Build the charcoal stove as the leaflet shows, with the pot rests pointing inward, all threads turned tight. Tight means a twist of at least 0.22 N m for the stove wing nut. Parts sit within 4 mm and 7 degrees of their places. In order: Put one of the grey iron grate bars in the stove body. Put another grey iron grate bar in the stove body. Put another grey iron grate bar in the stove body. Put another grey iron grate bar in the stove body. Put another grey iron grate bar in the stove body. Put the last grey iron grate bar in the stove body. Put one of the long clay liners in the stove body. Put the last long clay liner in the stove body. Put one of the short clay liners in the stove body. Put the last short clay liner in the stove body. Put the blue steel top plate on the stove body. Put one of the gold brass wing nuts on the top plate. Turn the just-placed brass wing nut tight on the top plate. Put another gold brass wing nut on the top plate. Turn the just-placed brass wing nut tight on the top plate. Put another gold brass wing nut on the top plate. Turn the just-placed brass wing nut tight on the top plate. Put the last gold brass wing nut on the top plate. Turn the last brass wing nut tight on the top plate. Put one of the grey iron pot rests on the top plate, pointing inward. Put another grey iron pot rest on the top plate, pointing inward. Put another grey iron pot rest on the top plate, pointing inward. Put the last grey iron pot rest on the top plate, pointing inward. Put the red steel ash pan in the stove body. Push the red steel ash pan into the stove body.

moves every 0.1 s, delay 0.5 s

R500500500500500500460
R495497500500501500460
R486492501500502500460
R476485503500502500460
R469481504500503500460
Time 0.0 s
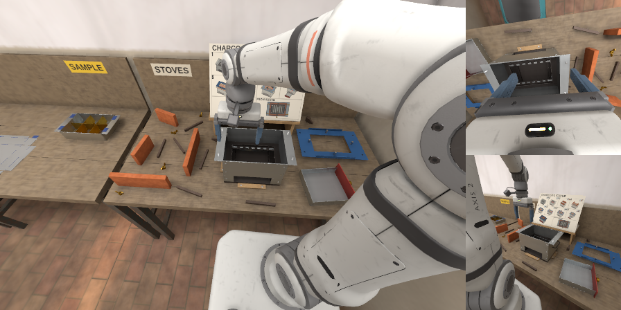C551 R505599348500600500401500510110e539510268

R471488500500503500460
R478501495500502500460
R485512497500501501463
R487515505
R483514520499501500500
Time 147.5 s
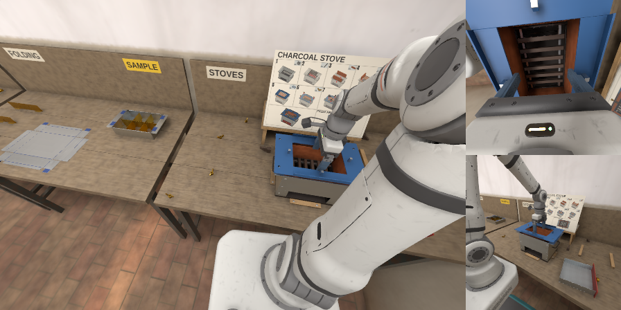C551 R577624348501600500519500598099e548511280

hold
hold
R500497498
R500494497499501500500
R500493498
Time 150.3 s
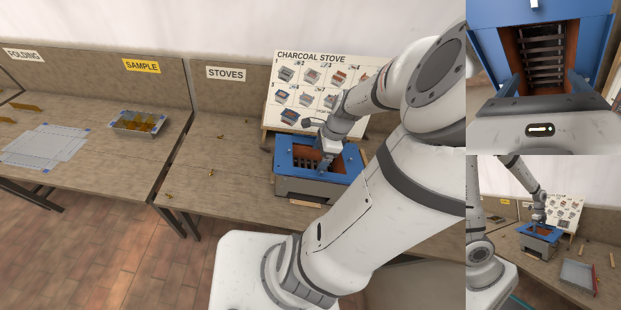C551 R577624348501600500519500598099e547511279

hold
hold
hold
hold
hold
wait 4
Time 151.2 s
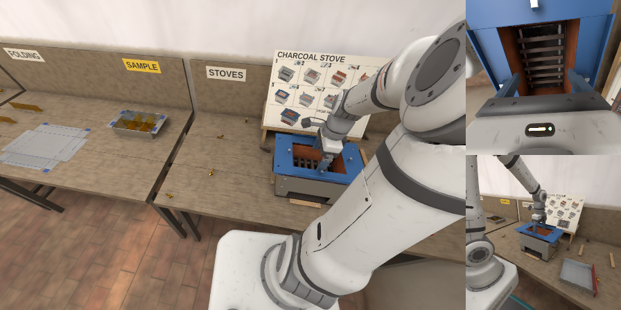C551 R577624348501600500519500598099e547511280

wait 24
R500511499
R500505499
R500501499
R500497499
R501495499
R502494500
hold
R501497500
hold
hold
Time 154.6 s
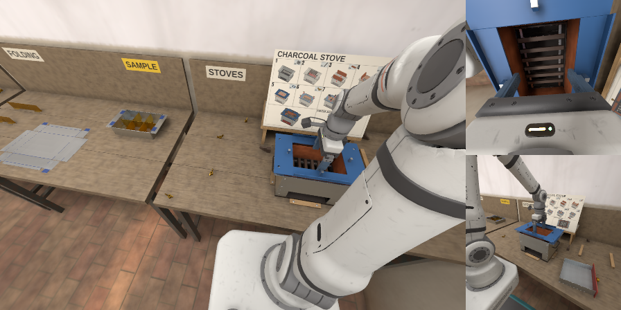C551 R577623347501600499519500598099e547511278

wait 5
R501501500
R501503500
R500505500
R499505499500501500500
R499506499
R500506500500500501500
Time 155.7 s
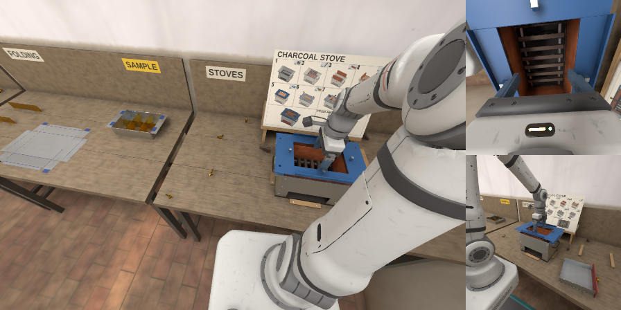C551 R577623347501600499519500598099e547511278

R500506500
R500504499
R500503499
R500501500
hold
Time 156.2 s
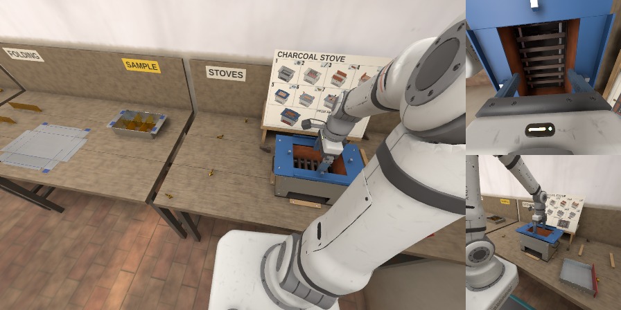C551 R577626347501600499519500598099e548511280

hold
hold
R500501500499500500490
R500501500499500500490
R500501500499500500490
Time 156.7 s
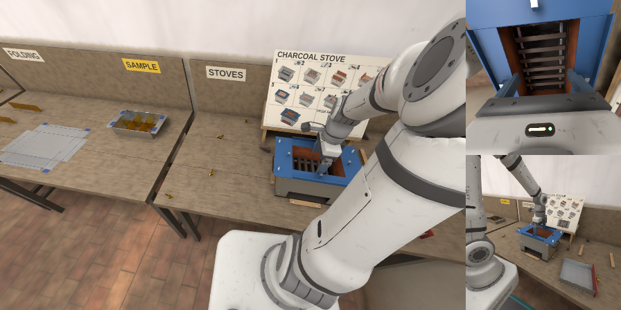C551 R578628347500600500519500598099e548511281

R500501500500500500489
R500500500500500500500
hold
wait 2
R500489500
R497478500500500500460
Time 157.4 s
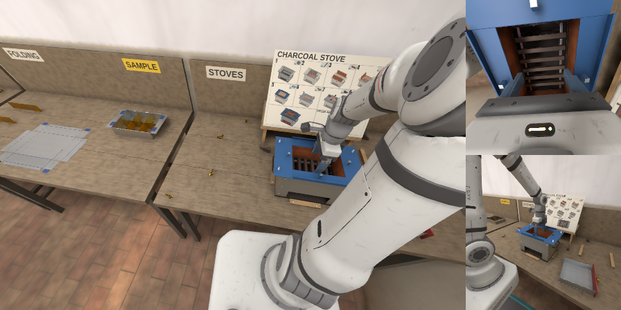C551 R578628347500600500519500598084e548511281

R485474500500500500460
R471477502500500500460
R458479504500500500460
R450481504500500500461
R446484504500499501500
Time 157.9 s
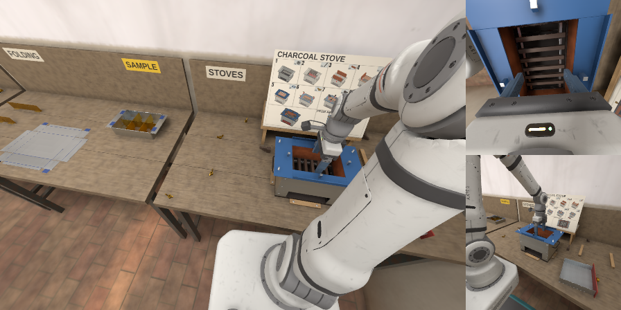C551 R577624347500600500519500598084e547511278

R445488505500497501500
R445495506500495501500
R444503505500492500500
R446513506500489501500
R448520506500486501500
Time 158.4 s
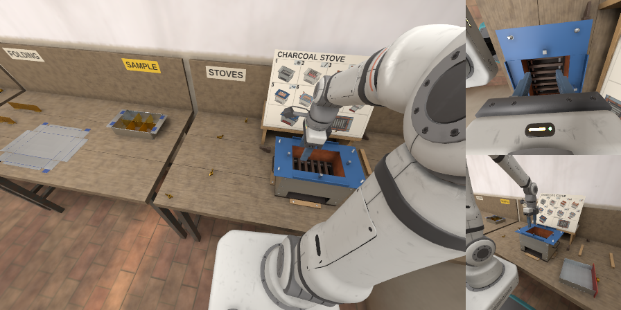C551 R556614349501600500519500598042e542510269

R450527506499484501500
R451531506500481501500
R453533506500477501500
R454533505500474501500
R453533505500469501500
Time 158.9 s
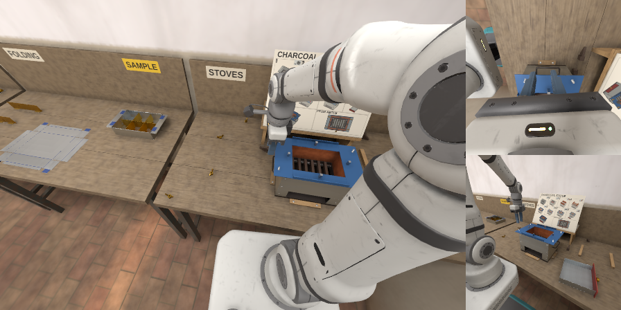C551 R528616352501600500503500600030e539510273

R453534506500465501500
R454534505500460501500
R455534505500458501500
R456532505500458501500
R460530504500462501500
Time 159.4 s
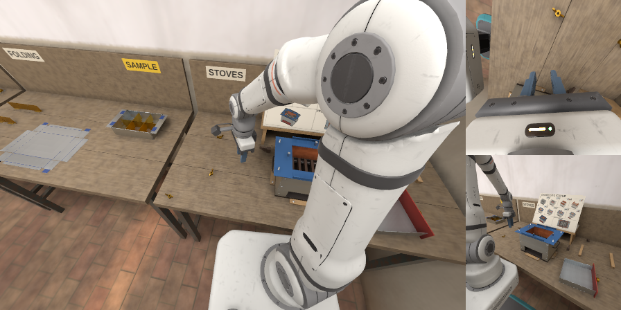C551 R504632355501600500461501592030e530514289

R471523503500472501500
R483515502500483501500
R493508501
R498505500500498500500
hold
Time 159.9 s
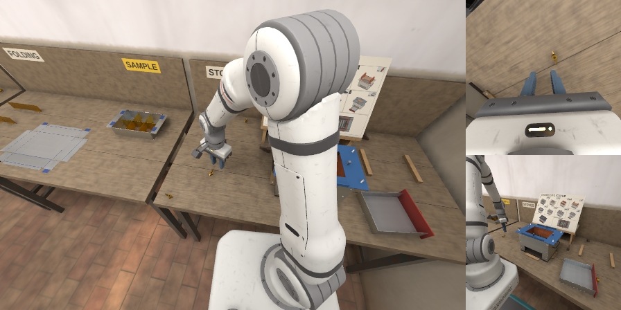C551 R481649358501600500411501545030e514522304

hold
hold
R500507501501500501500
R500515501
R501520501
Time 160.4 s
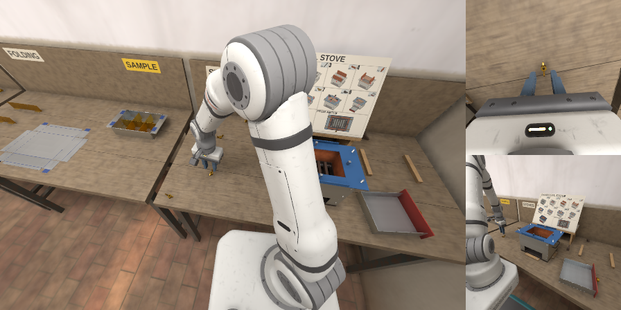C551 R477653358500600499405501531030e510525307

R500520501
R500516500
R500512500
R500507500
R500504500
hold
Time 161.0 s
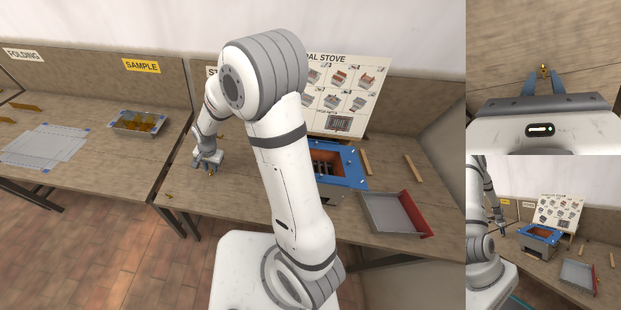C551 R477659358500600500405500531030e508528311

hold
hold
R500500500500500500470
hold
hold
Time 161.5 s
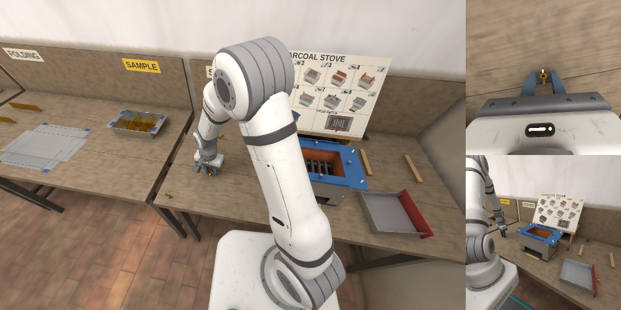C551 R477664359500600500405499531030e506530313

hold
hold
hold
R501494500
R502483499500499500500
R509472496500490500500
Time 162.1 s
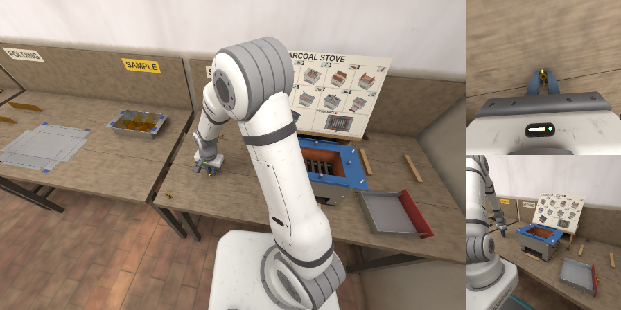C551 R477664359500600500405499531014e506530313

R520466492500477500500
R531463488500465500500
R537462485500458500500
R540463483500454499500
R541464484500453499500
R541464484500453499500
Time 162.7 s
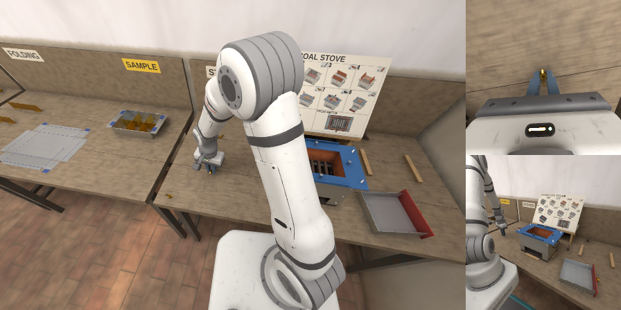C551 R479656358499600500402499522014e512524307

R542464484500453500500
R543465484500452500500
R545468484500452499500
R547472484500453499500
R549475484500453499500
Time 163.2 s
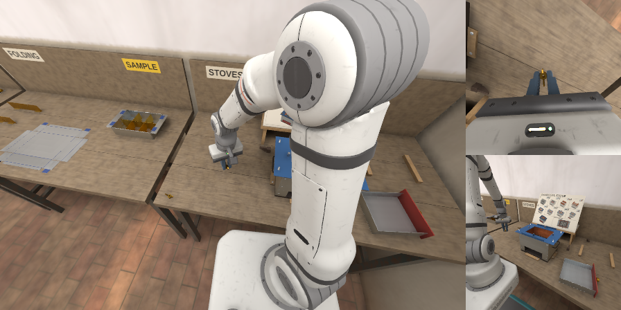C551 R499637350499600501415500448014e529513287

R547479486500456499500
R542483488500462499500
R530491491500473499500
R517501495500485499500
R507507498500493499500
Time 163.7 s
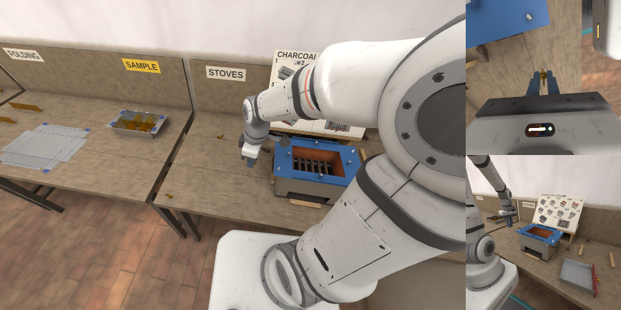C551 R521621341499600500482500402014e540509265

R502506501
R501503501
hold
R500501500
hold
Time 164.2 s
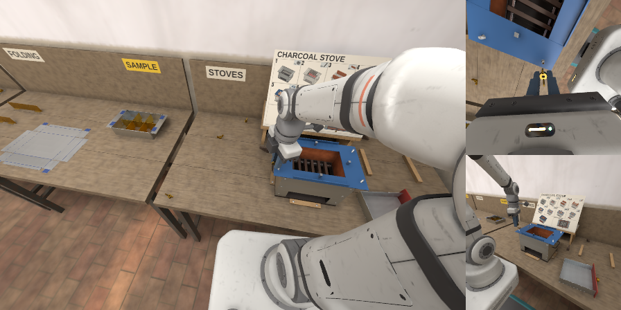C551 R537617336500600500532500405014e541510257

hold
hold
R506501502
R511503504
R509504503
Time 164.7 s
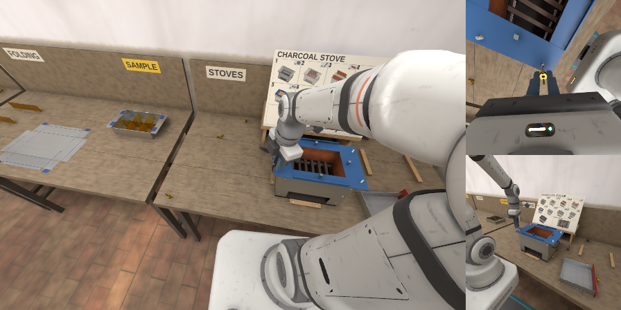C551 R537618336500600500533500406014e541510258

R504504501
R501504500500500500500
R500504500
R500504500
R500504500
R500506500
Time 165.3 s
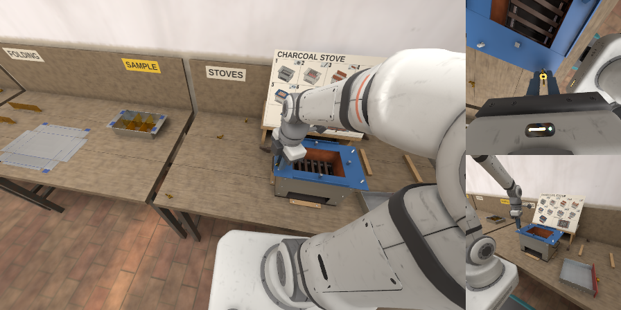C551 R540619337500600500533500406014e541510260

R500508500
R500506500
hold
hold
R500501500500522500500
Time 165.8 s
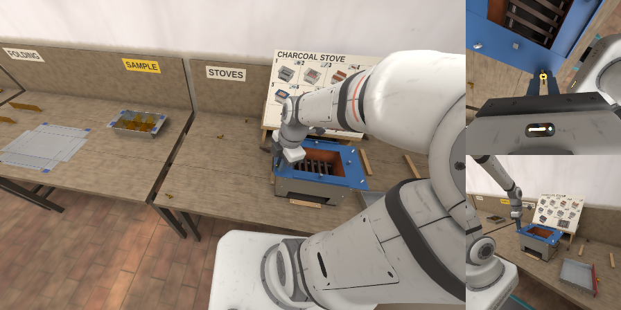C551 R541621337500600500533500406014e541509261

R500501500500545500500
R500501500500556500500
R500501500500556500500
R500501500500557500500
R500501500500553500530
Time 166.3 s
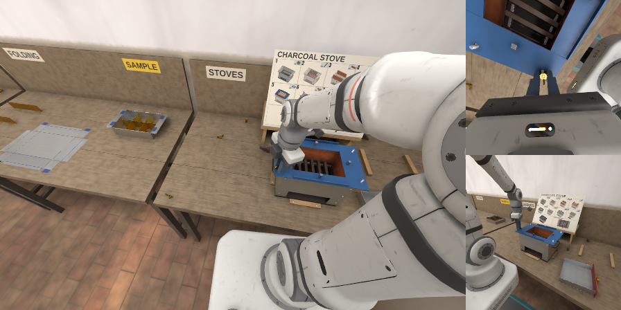C551 R540623337500600500523500403014e541509263

R500501500500535500500
hold
R500500500500503500500
hold
hold
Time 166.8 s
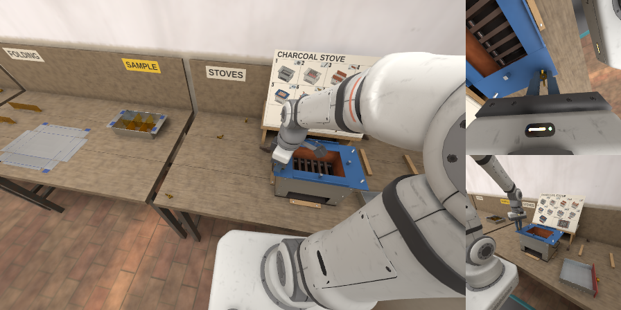C551 R540623337500600501433500426014e541509262

hold
R499499499
R499499495
R502500485
R504500477
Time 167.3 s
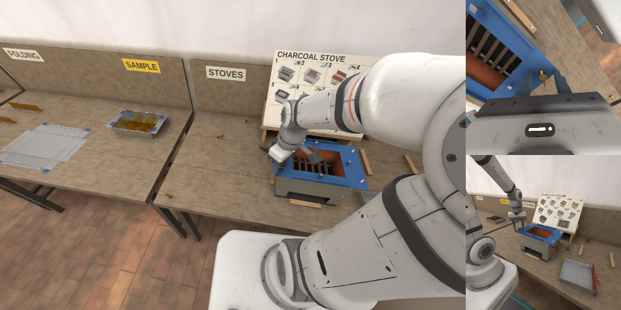C551 R540624337500600501424500435044e541509263

R497500476
R486500482
R477500494499500500500
R474500506
R479500519
R488500526
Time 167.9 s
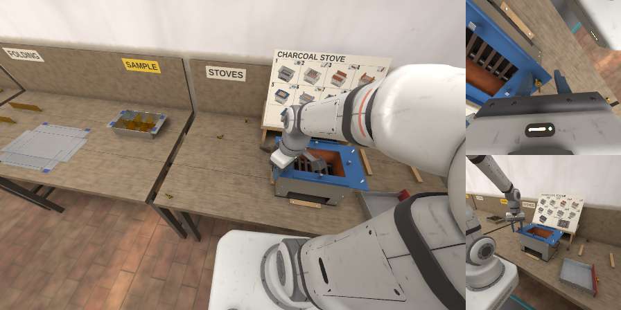C551 R540623330500600501424501435044e541510255

R502500525
R514500518
R523500506
R526500495
R521500481
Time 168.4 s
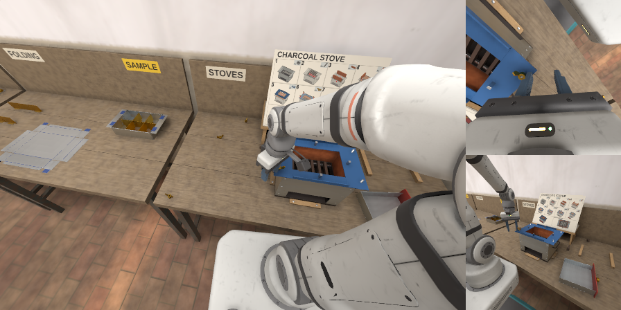C551 R531623334500600500424500436044e541510260

R512499474
R498499474
R486500481
R478500494
R475500506
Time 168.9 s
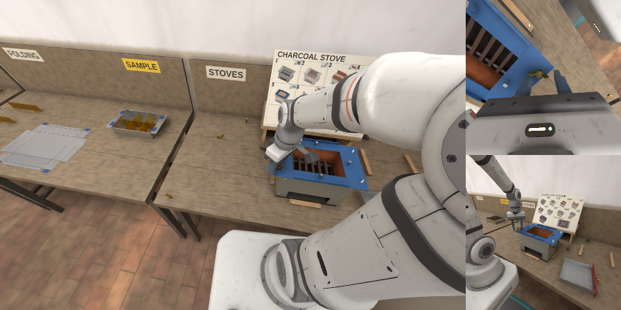C551 R540624335499600500424500435044e541510260

R479500519
R488500526
R501500526
R514500519
R523500506
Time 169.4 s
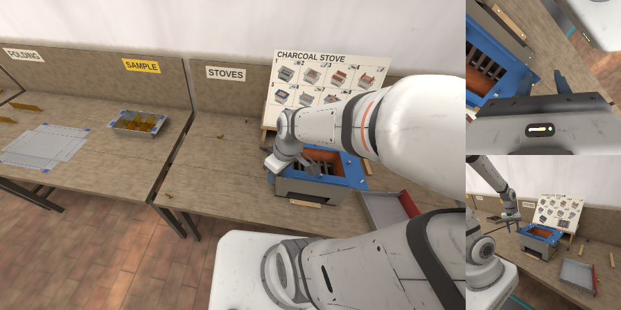C551 R534623329500600500424500435044e542510255

R526500494
R521500481
R512499474
R498499475
R486500481
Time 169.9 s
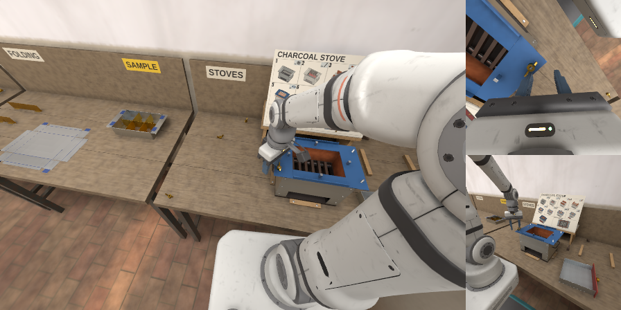C551 R536623338500600500424500435044e541509264

R477500494
R474500506
R479500519
R488500526
R501500526
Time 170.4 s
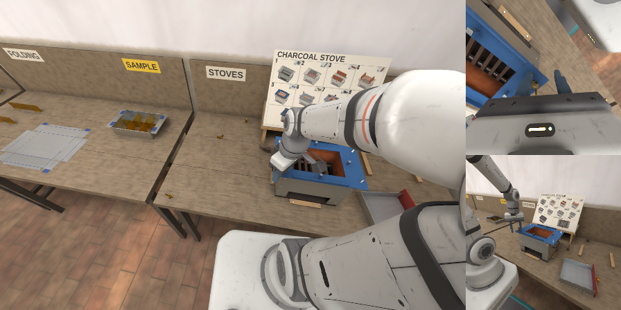C551 R539623328500600501424500435044e541510253

R514500519
R523500506
R526500494
R521500482
R512499474
